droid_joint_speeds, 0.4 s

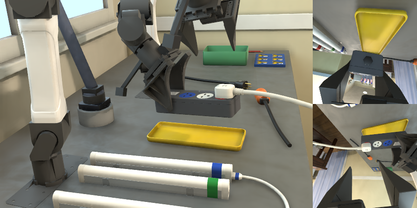R joints 20 3 75 76 63 -61, 371 -138 249, 21 56 -80, -98 10 -18, 75. L joints 73 14 101 40 131 54, 259 -61 98, 72 -11 -69, 16 99 0, 62. Camera 529 -832 404, -36 87 -35, 93 36 -6

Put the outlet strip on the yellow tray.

[0.00, 0.00, 0.00, 0.00, 0.00, 0.00, 0.00, -0.01, 0.16, -0.05, 0.32, -0.01, 0.62, 0.32]
